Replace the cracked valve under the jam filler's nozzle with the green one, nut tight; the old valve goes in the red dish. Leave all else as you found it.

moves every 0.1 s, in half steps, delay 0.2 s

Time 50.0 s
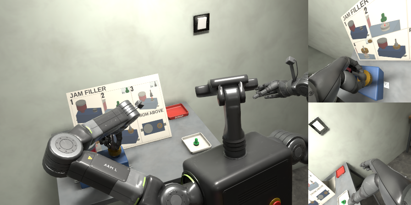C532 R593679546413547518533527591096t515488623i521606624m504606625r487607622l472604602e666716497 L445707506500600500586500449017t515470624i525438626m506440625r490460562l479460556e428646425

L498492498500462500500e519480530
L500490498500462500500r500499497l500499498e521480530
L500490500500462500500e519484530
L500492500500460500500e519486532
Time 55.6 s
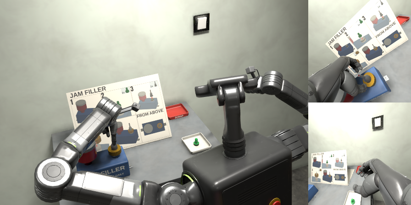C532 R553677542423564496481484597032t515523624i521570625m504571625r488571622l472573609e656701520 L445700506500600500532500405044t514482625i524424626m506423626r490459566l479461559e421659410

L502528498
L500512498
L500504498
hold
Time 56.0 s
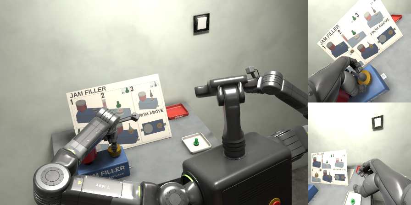C532 R553677542423564496481484597032t515523624i521570625m504571625r488571622l472573609e656701520 L445707506499600500528500404044t514482625i524424625m506423626r490459566l479461559e421661409

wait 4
L502496498
hold
hold
hold
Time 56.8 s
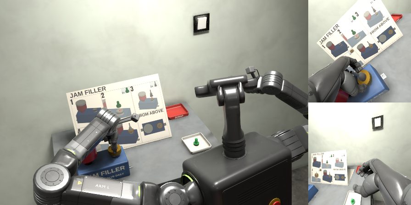C532 R553677542423564496481484597032t515523624i521570625m504571625r488571622l472573609e656701520 L445707506500600500529500404044t514482625i524424625m506423626r490459566l479461559e421661409

L500498500t501494500i500504500m500504500
L500498500498500498500t501488500i500510500m500510500
L500498498498498498500t500486500i500512500m500512500
L500500498500496500500t500488500i500513500m500513500
L500498498502492500500t500497500i500504500m500503500
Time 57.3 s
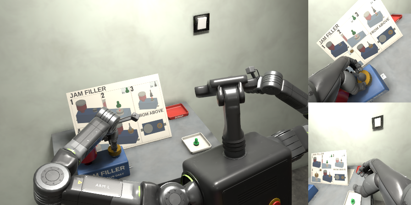C532 R553677542423564496481484597032t515523624i521570625m504571625r488571622l472573609e656701520 L445707506501600500529499404025t515472625i524433626m506432626r490459566l479461559e421661410

L500498498500488500500t501495498i499501499m500500499r500500499
L500500498500482500500t502487495i498504498m500503497r500500497l500500498
L500498498500476500500t502481493i498508497m500507496
L500498500500472500500t502483494r500500497l501500497
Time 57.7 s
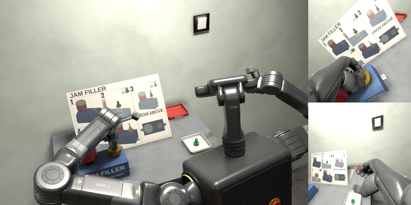C532 R553677542423564496481484597032t515523624i521570625m504571625r488571622l472573609e656701520 L445707506500600500537500407019t515469624i524435626m506435625r490459565l479461559e421660411

L500498500500468500500t502482494i499511497m500509497r500500497
L500494500500466502500l501499498
L500492500500464502500r500500497l500500498e509474527
L500488498500462500500t501482494l500500498e515470532
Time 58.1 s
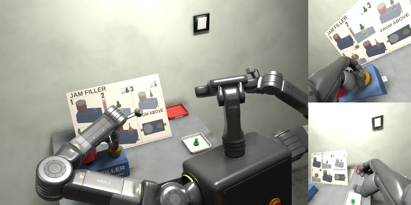C532 R553677542423564496481484597032t515523624i521570625m504571625r488571622l472573609e656701520 L445707506500600500557500418017t515468624i524436625m506436625r490460561l479460556e422657415

L500488498500462500500
L500492498500460500500r500499497l500499498
L500492500500462500500
L500488500500462500500
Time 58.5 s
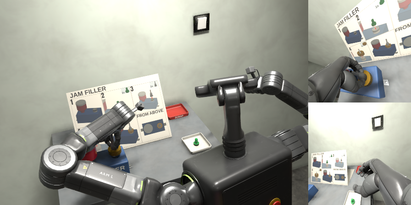C532 R553677542423564496481484597032t515523624i521570625m504571625r488571622l472573609e656701520 L445705506500600500577500437017t515469624i524436625m506436625r490459559l479460553e424652421

L500486498500464500500t503481494r500499499l500499499
L500484498500472502500
L500482498500480502500
Lr499499499
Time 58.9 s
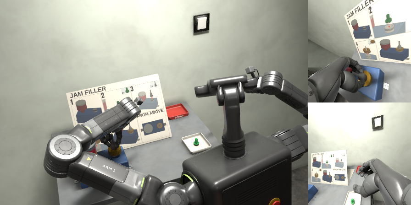C532 R553677542423564496481484597032t515523624i521570625m504571625r488571622l472573609e656701520 L445704506500600500591500458017t514469624i524437625m507436625r490458557l478459552e427649427

L500494498
hold
hold
hold
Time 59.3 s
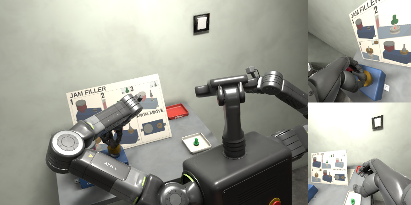C532 R553677542423564496481484597032t515523624i521570625m504571625r488571622l472573609e656701520 L445703506500600500592500461017t515469624i524436625m507436625r490457556l478458551e428648429

R467502487511486495500e480496522 L500474496e505486492
R432506475521472488500e444502553 L499452490500502500500e508480483
R405508466530462483500e403514579 L492442465498518504500e497488451
R393510463534458481500 L482450436493536507500e484510418
R386510458536454482500 L475462409491548511500e477532391
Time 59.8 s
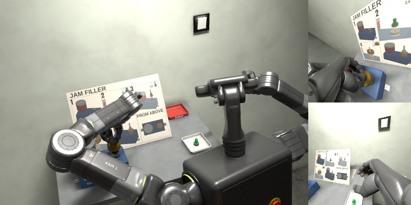C532 R544679539427568493468476592032t515523624i521570625m504571625r488571622l472573609e645702530 L445697505499600499592500460017t515469624i524436625m507436625r490457556l478458551e428645424

R388510456536454482500 L470476398489552513500e476554379
R388510456536456482500 L462482398489554513500
R390512458536456484500 L453486407489554513500t504481494
R389512460536456484500 L433490431489552513500
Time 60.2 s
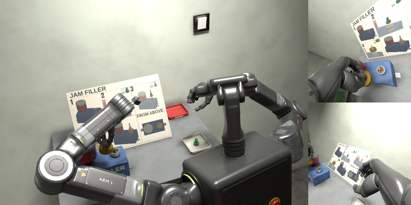C532 R521682531441580490437462568032t515523624i521570625m504571625r488571622l472573609e619704543 L439690487490599494573503431017t515469624i524436625m507436625r490457556l478458551e423656400

R391512463534456483500 L416498453489550513500
R391512461534454481500 L413500471489546513500
R393512461536454482500 L421502482491542513500
R394512459536454484500 L437502489493534509500
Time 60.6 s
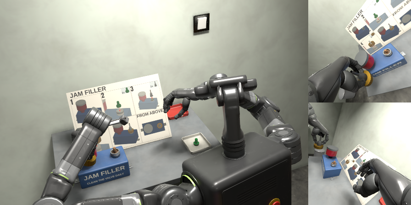C532 R501685524453588494417459538032t515523624i521570625m504571625r488571622l472573609e600701547 L426689474481598493546503412017t517468624i524436626m507437625r490457556l478458551e423670386

R393512461534456483500 L451502491495526508500
R393512461534456483500 L466498495t501482494
R394512459534456483500 L480496498
R394512459534456483500 L492496499
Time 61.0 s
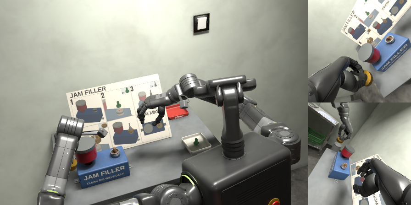C532 R476689516469595505405469494032t515523624i521570625m504571625r488571622l472573609e571691544 L410691472472596494521500402017t517468624i524436626m506437625r490457556l478458551e424677381

R397516461534456485500e399444445
R411526465530458485500e423440448
R428536473527464489500e440446454
R457546484519474492500e465468470
